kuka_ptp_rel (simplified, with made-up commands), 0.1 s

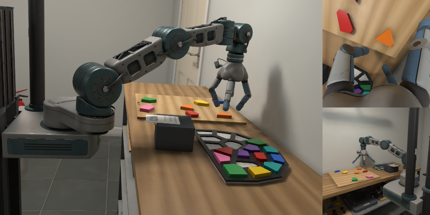R joints 52 -75 54 34 0 92 47, 639 65 80, -1 0 -100, 91 -42 -1, 59, tips 0 -39 157, 124 0 139, 0 39 158, -124 0 138. Torso joints 519. Base. Camera 187 -1038 359, 17 95 -26, 98 -15 9

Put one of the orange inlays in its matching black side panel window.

PTP_REL {A1 -3.18, A2 2.08, A3 1.22, A4 -1.13, A5 0.92, A6 0.02, A7 0.62}
GRIP(59.1)
